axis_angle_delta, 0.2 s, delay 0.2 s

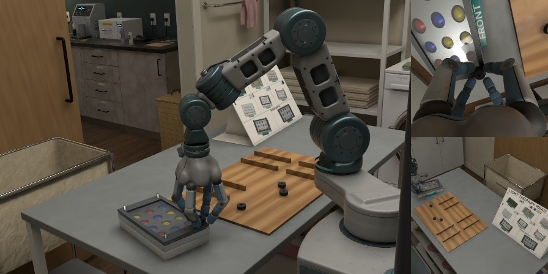R 432 149 73, 0 0 -100, -95 -31 0, 31, tips 0 -25 157, 25 0 157, 0 25 157, -25 0 157. Base. Camera -276 959 634, 61 -73 -32, -78 -63 -5

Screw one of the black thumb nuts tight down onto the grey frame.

position: 0.0 0.0 0.0; rotation: -0.02 -0.01 1.00 18.2; gripper: 0.7; thumb: 0.0 0.7 0.0; index: -0.4 0.0 0.0; middle: 0.0 -0.7 0.0; ring: 0.9 0.0 0.0
base: 0.0 0.0 0.0
